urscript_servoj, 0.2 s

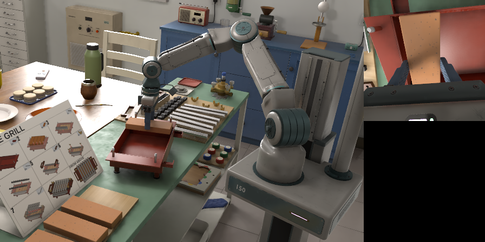R joints -54 -56 -117 98 -55 64 14, 102 -532 120, 0 1 -100, 86 51 0, 62. Torso joints 501. Base. Camera 1155 413 802, -72 -54 -43, -63 78 7
servoj([-0.9413, -0.9709, -2.0431, 1.7049, -0.9601, 1.1098, 0.2405])
rq_move(111)
set_torso([0.501])
set_base([0.000, 0.000, 0.0000])

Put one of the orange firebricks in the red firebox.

servoj([-0.9393, -0.9675, -2.0405, 1.7063, -0.9579, 1.1113, 0.2412])
rq_move(135)
set_base([0.000, 0.000, -0.0004])
